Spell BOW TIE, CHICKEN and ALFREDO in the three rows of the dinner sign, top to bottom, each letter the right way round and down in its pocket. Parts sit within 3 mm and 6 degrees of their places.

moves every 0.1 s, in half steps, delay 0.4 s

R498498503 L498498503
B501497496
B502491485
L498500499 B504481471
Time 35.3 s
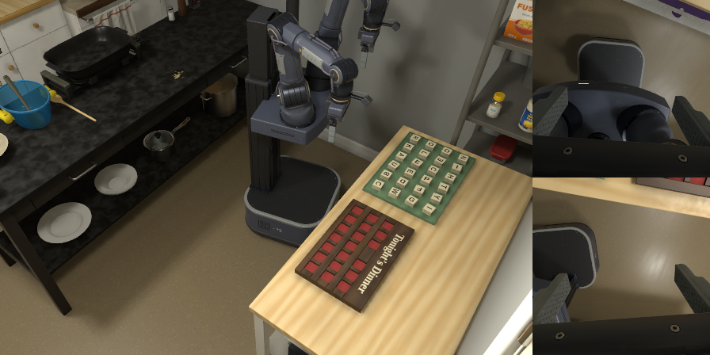C545 R556764564500600500461500408110e512704628 L595755660500600500461500408110e579702736

B505472457
B507465446
B508459437
B508455430
B508452426
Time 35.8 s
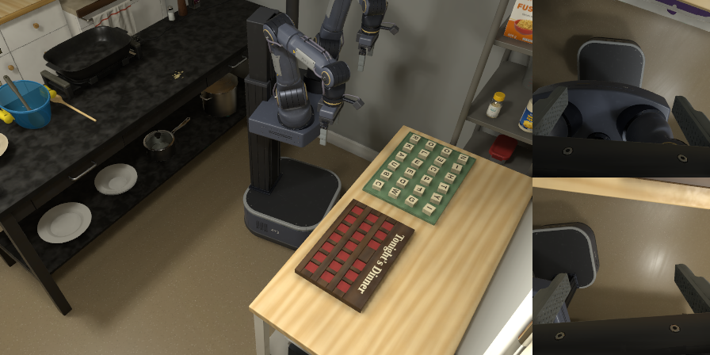C545 R547763558500600500456500410110e508704625 L591755651500600500455500411110e579702730

B508453427
B507455429
B506461439
B506466448
R504496505 B506474459
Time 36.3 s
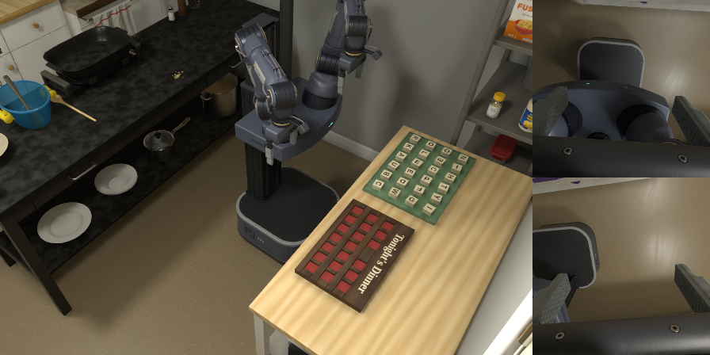C545 R503763535500600500434500424110e484704611 L569755614500600500434500425110e578702696

B504483473
B502491486
B503495491
B508492483
B514485469
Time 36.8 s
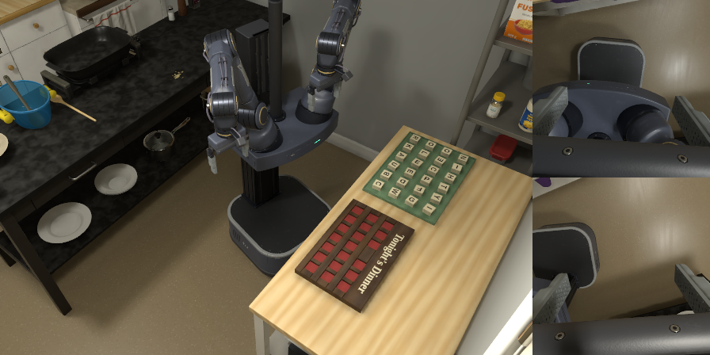C545 R465764525500600500421500439110e460704604 L546755589501600500421501439110e570702666

B520478455
B525473444
B529468434
B530465429
B531464427
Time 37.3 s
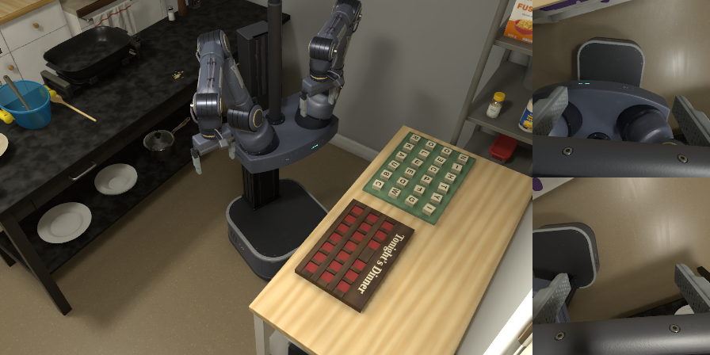C545 R453763522500600500416500446110e453704601 L539755580500600500416500446110e568702654

B530466430
B529467432
B526470439
B521476451
B516482462
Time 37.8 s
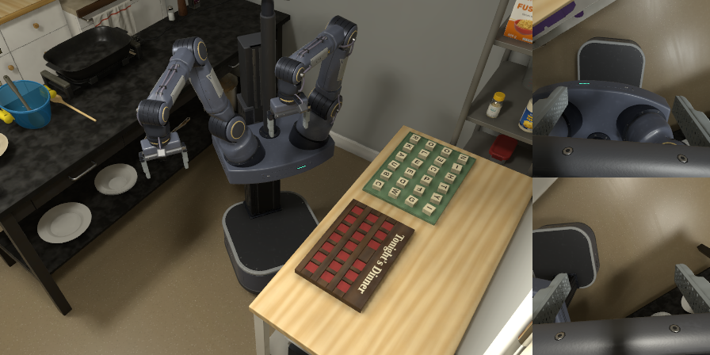C545 R414764517500600500405500469110e435704594 L511755552500600500405501469110e560702618

B511489476
hold
hold
hold
hold
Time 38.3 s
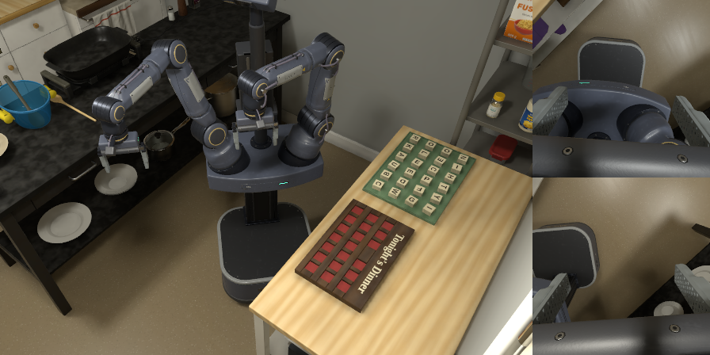C545 R385764521500600500401500487110e419704592 L487755536501600500401501488110e546702590

hold
L502500501
hold
hold
hold
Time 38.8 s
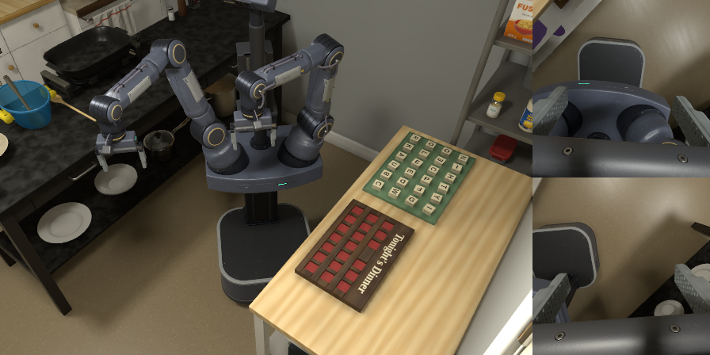C545 R384764521500600500401500488110e418704592 L486755536501600500401501488110e544702587

L515504491500502500460
L535512474499506502460
L561522458499510502460
L583530445500514500500
L595534441500516500460
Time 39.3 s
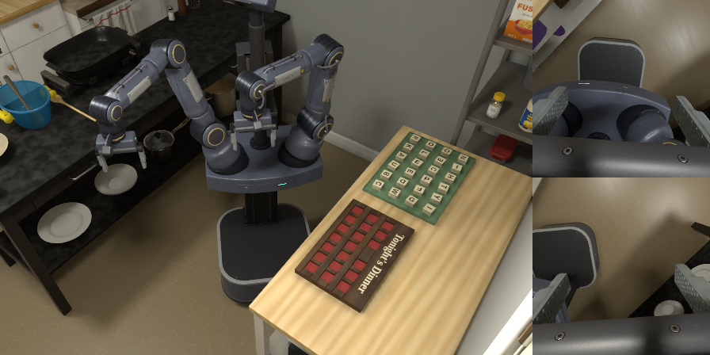C545 R384764521500600500401500488110e418704592 L487755535501600500401501489110e545702587

L602534441500516500461
L610536448498516499500
L613536457498516499500
L616536468498518499500
L617536478500518500500
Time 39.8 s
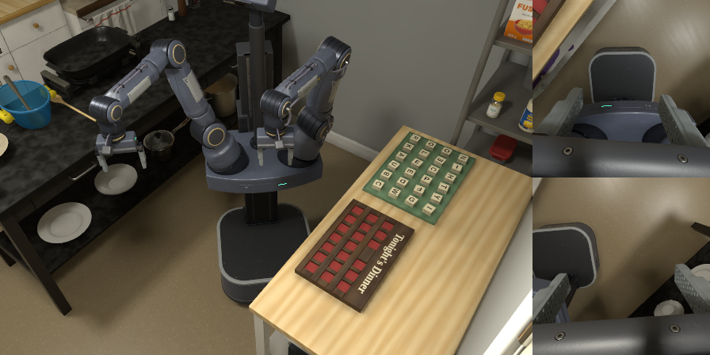C545 R384764521500600500401500488110e418704592 L506763521500600500400500500072e550703585

L621536490500516500500
L622536505498516499500
L620536522498518499500
L616536536500518500500
L611536549500516500500
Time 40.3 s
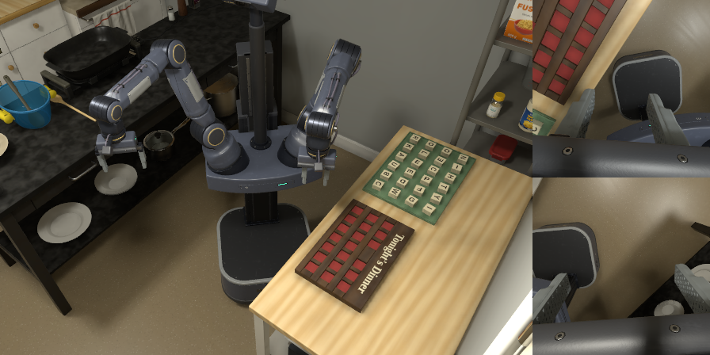C545 R384763521500600500401500488110e418704592 L537773511500600501401500516054e559704585

L606536561498516499500
L597534572498516499500
L590536579500518500500
L586538589501518498500
L582536593501516498500
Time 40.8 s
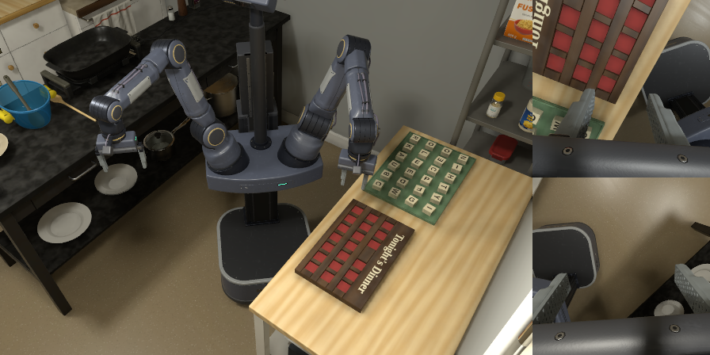C545 R384763521500600500401500488110e418704592 L569784519499600500405499532054e567705593

L576536598498516499500
L570536600498518499500
L563534600501518498500
L558532597501516498500
L550530587501512498500
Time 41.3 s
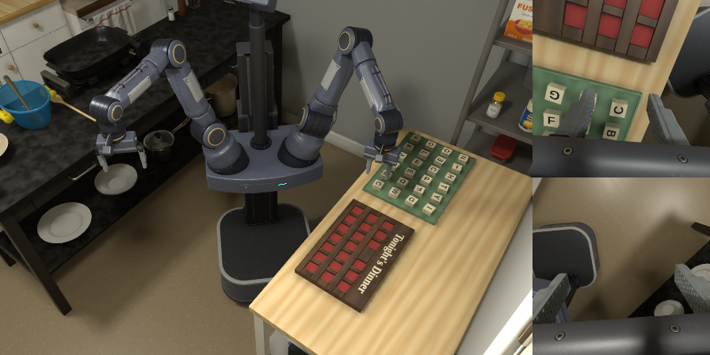C545 R384763521500600500401500488110e418704592 L595795544499600500412500548054e571706612

L540526576501510498500e496504526
L525520551500508500500e499504516
L514516527
L507508511
L502502504501500498500
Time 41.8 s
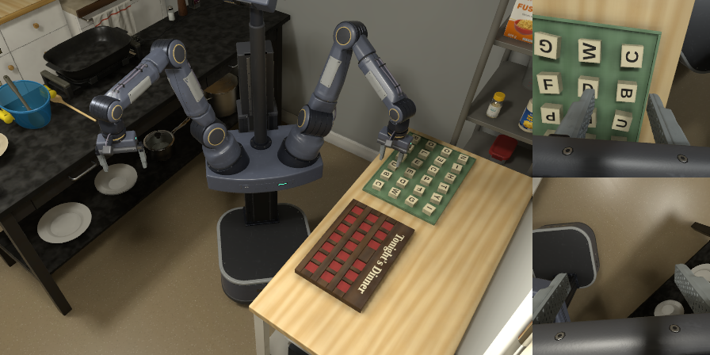C545 R384763521500600500401500488110e418704592 L610804568500600500420500559054e568707622

hold
hold
L499534506500498500500
L497570512500496500500
L496582514500496500500
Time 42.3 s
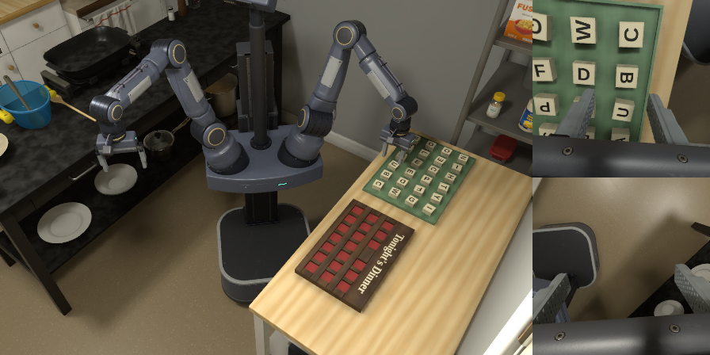C545 R384763521500600500401500488110e418704592 L612806572500600500421500561054e568707622

L497572512500496500500
L498542508
L500514504
hold
hold
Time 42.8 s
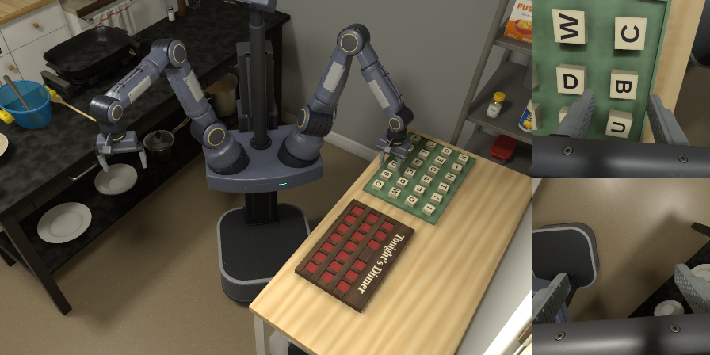C545 R384763521500600500401500488110e418704592 L611820574500600500419500559054e570706612

hold
hold
L499516502
L499534502
L499534502
L500522500
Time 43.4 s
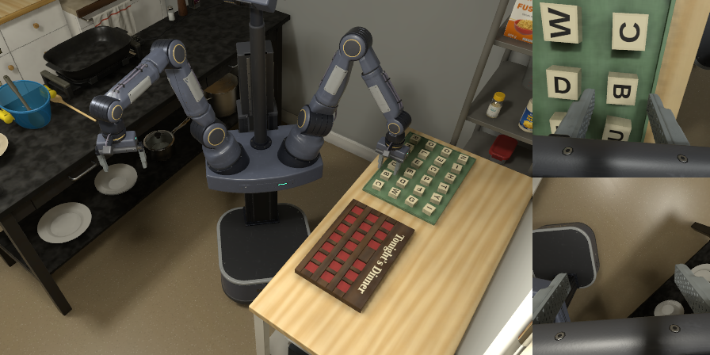C545 R384763521500600500401500488110e418704592 L611824574500600500419500559054e571706606

hold
L499502502
hold
hold
hold
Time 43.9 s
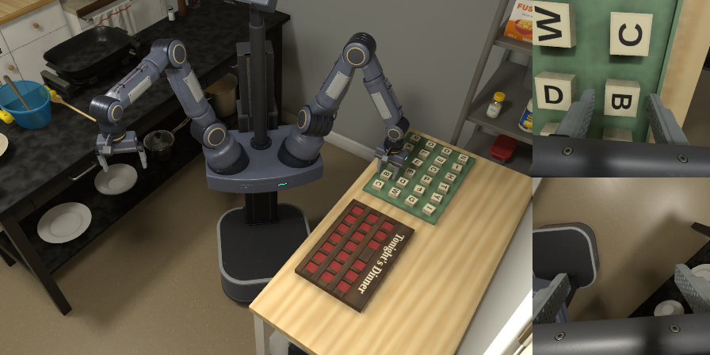C545 R384763521500600500401500488110e418704592 L611830574500600500419500559054e573707597

hold
L502500501500498500470
hold
hold
L499498502
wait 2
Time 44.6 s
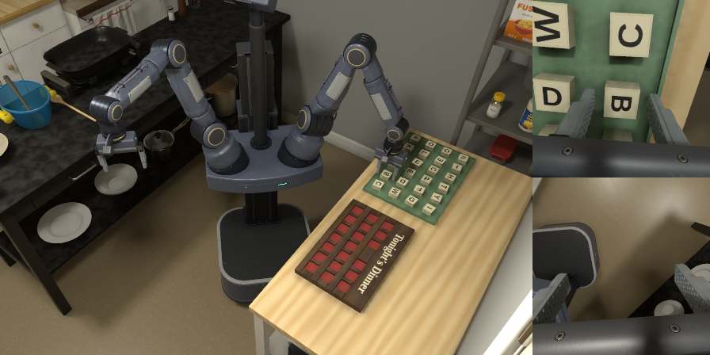C545 R384763521500600500401500488110e418704592 L611830574500600500419500558054e573707596

L499494502
L499484502
L499468497500490500500
L498454492500470500500
L496450479500450500500
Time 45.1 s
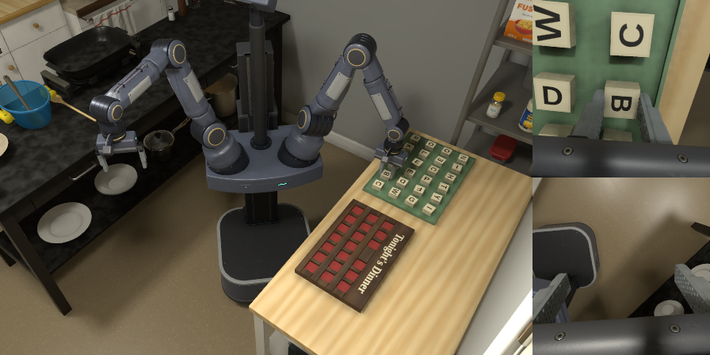C545 R384763521500600500401500488110e418704592 L611830574500600500419500558033e573707596

L494456461500430500500
L491470445500418500500
L489484437500412500500
L489492434500410500500
L490496433499408502500
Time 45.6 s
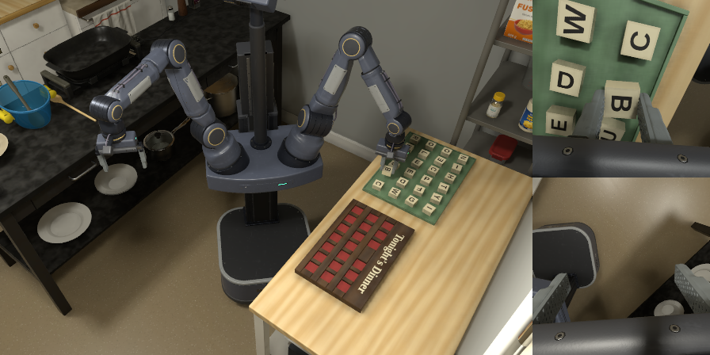C545 R384763522500600500401500488110e418704592 L610820571500600500406500533033e571706609

L490500433497408501500
L491500435498408499500
L491498435500410500500e486504435
L490498433499410502500e480506429
L490500433498410499500e476508431
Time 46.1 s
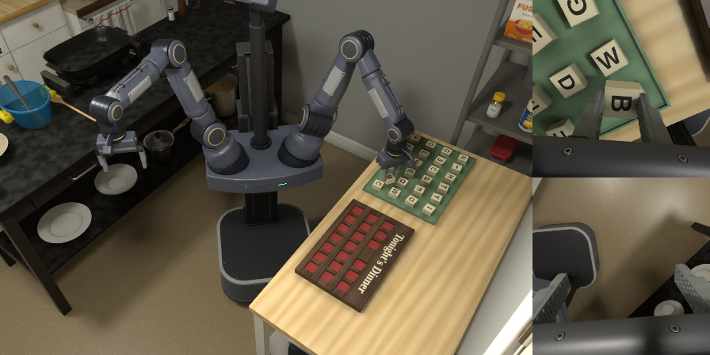C545 R384763521500600500401500488110e418704592 L607817553500600500412500453033e571706597

L491500435498408499500e475510433
L489498437497412501500e472512436
L491498435497410501500e468516433
L491502438500412500500
L490508440500414500500
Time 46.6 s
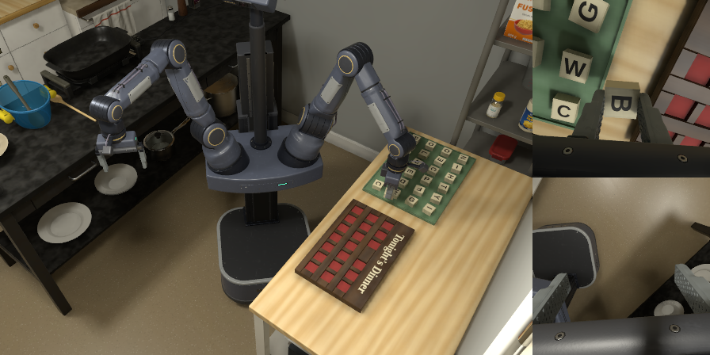C545 R384763521500600500401500488110e418704592 L604817535500600501477501403033e565708578

L490514447498420499500
L495520459498434499500
L496522472499452502500
L498520487499472502500
L499512497498488499500
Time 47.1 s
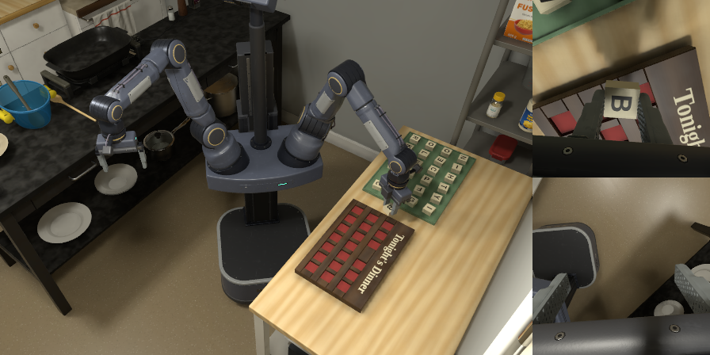C545 R384763521500600500401500488110e418704592 L602818519500600501551501414033e558712563

hold
hold
hold
hold
hold
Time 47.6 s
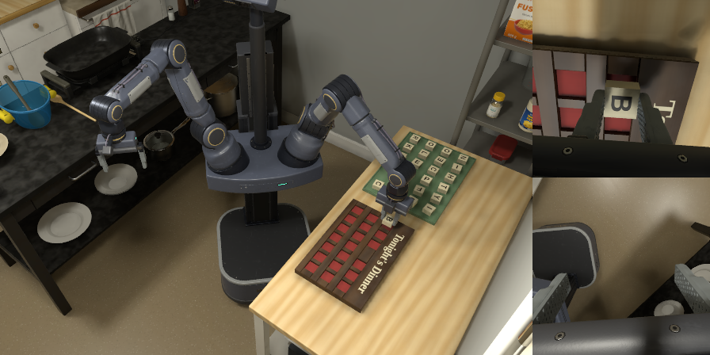C545 R384763521500600500401500488110e418704592 L601823512500600500580500439033e554718554

hold
L501496503
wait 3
L499512502
L501524503
L502524501
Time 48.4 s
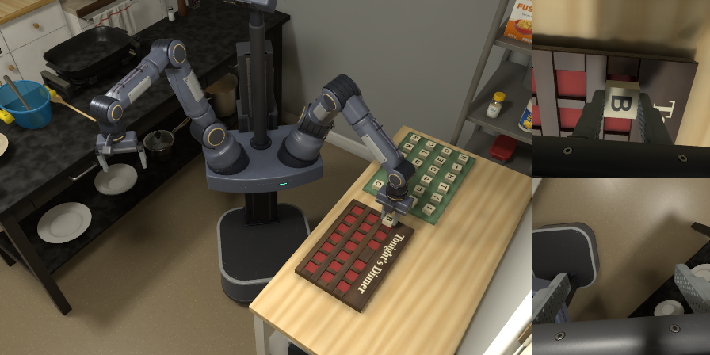C545 R384763521500600500401500488110e418704592 L601823512500600500580500439033e554717554

L502520501
L499512502
hold
hold
L501500503500500500521
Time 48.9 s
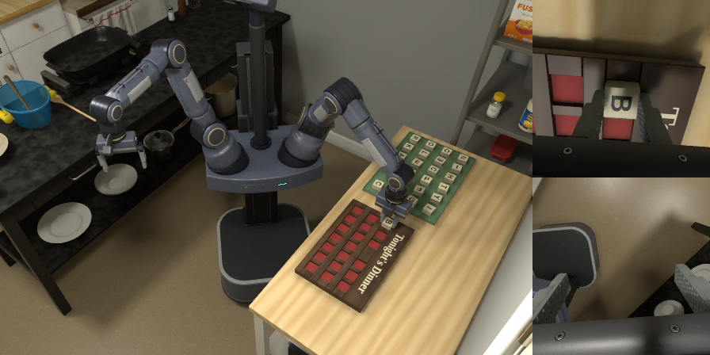C545 R384763521500600500401500488110e418704592 L601827512500600500579500439033e555719552

hold
hold
hold
hold
hold
hold
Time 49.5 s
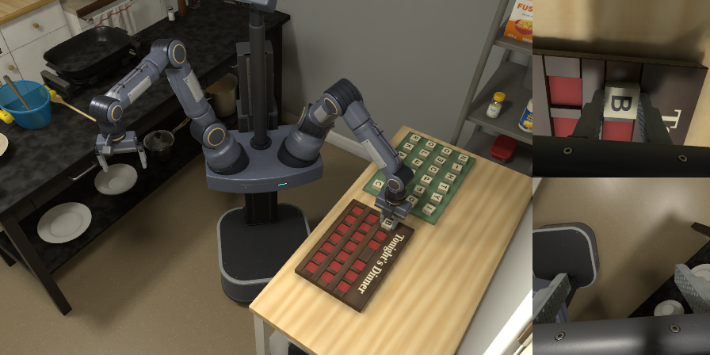C545 R384763521500600500401500488110e418704592 L601828512500600500579500439047e555720552

hold
L501480503
L507460511500502500500
L528452538500512500500
L554456569500524500500
L573474592501536503500
L579492600502544501500
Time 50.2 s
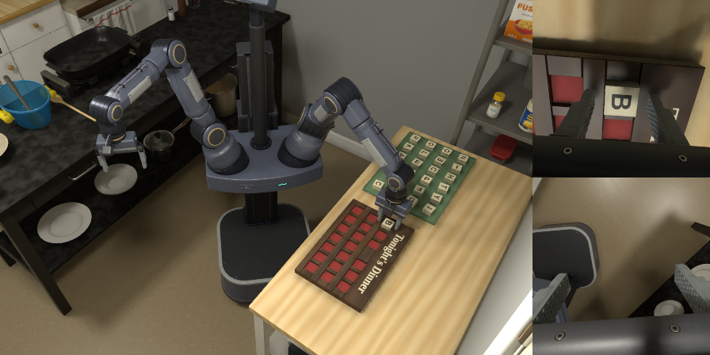C545 R384763521500600500401500488110e418704592 L601824513501600500579500439054e554718554

L581500602500548500500
L579500600500550500500
L581498602500550500500
L581498604501552498500
L581500604501552498500
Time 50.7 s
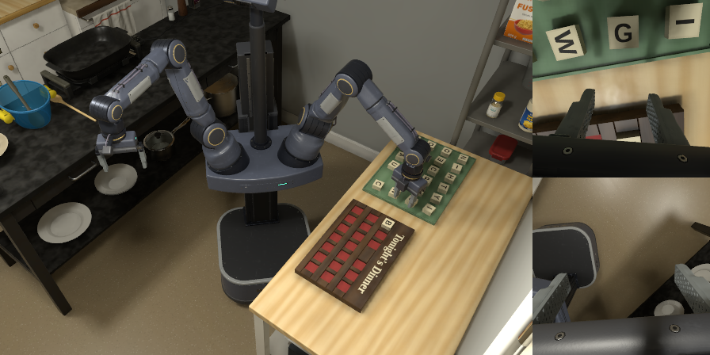C545 R384763521500600500401500488110e418704592 L618818533500600500558500418054e565713566

L581498604500552500500
L581498604500552500500
L581500602501552498500
L581500604501552498500
L581498604500552500500
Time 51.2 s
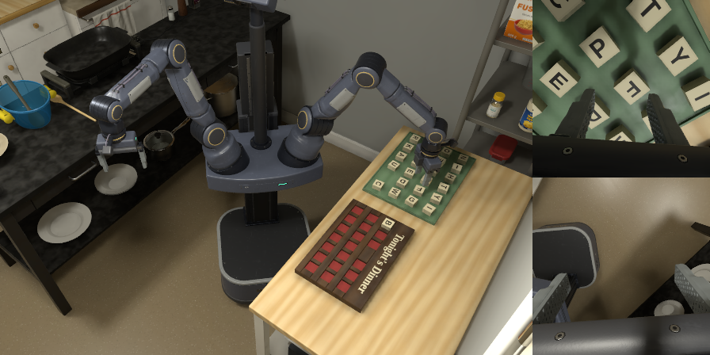C545 R384763521500600500401500488110e418704592 L643818563499600500509500400054e581714579

L576500598500550500500
L574502597501550498500
L563510584501542498500
L551518566500532500500
L534522544500522500500
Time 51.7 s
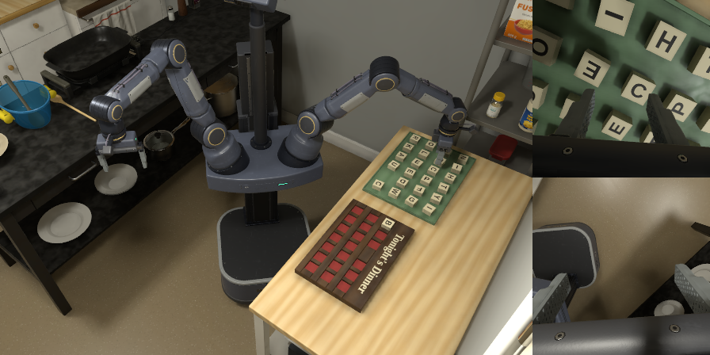C545 R384763521500600500401500488110e418704592 L663818587499600500466500406054e593721584

L516522524499512497500
L505512508499504497500
hold
hold
L499498502
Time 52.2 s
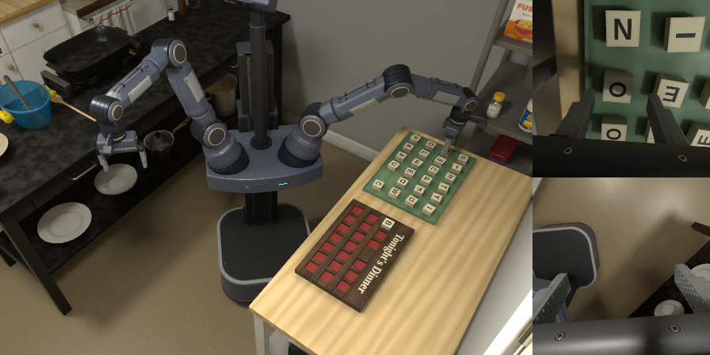C545 R384763521500600500401500488110e418704592 L677823605499600500439499421054e607732590

L499500502
L497516501
L494530501
L496530502
L499520502
L499510502
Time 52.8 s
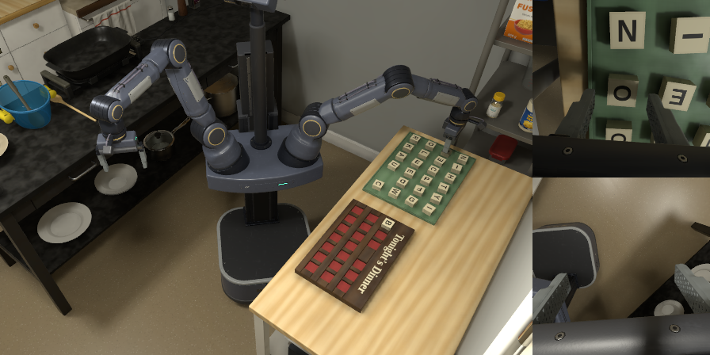C545 R384763521500600500401500488110e418704592 L678824605500600500438500422054e608734591

hold
L499498502
hold
L499498502500500500470
hold
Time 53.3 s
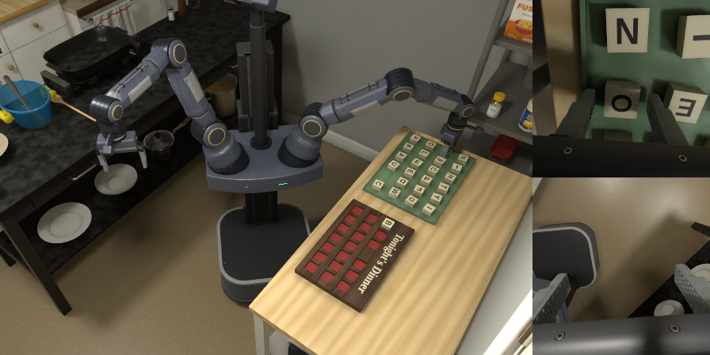C545 R384763521500600500401500488110e418704592 L677830605500600500438500422054e609736590

hold
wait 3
L497496501
L497478501
L496458495500498500500e484482492
L477440472500490500500
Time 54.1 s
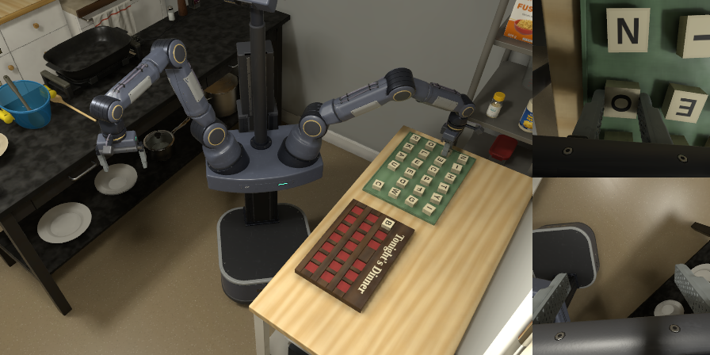C545 R384763521500600500401500488110e418704592 L677830605500600500438500422033e609736590

L455434444500480500500
L434456420500468500500
L421482404500460500500
L417496399500456500500
L418498397499454502500
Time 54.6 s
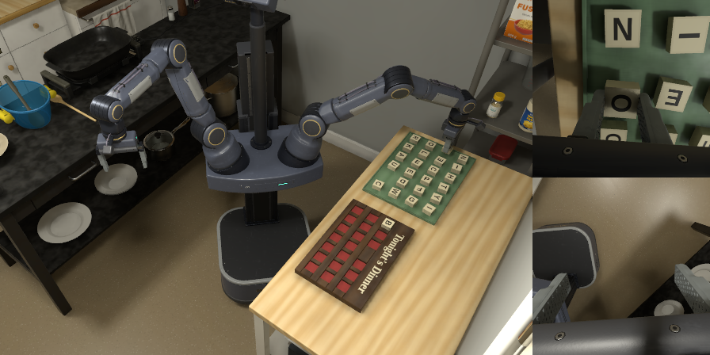C545 R385763522500600500401500488110e418704592 L675823603500600500441500420033e606731589

L418500400499454502500
L416500396499454502500
L418498397500454500500
L419498398500454500500
L420498401499454502500
